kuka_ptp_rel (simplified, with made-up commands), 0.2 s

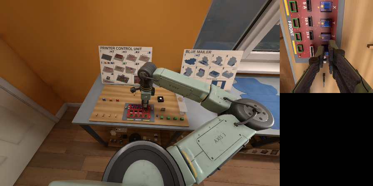R joints 66 94 -82 130 -82 94 -26, 589 -3 71, 0 0 -100, 100 1 0, 8. Torso joints 590. Base. Head 4 48. Camera 234 5 568, 67 5 -74, 7 -100 0

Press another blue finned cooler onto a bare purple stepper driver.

PTP_REL {A1 0.04, A2 -0.43, A3 -0.75, A4 0.13, A5 -0.78, A6 -0.32, A7 -1.03}
GRIP(0.2)
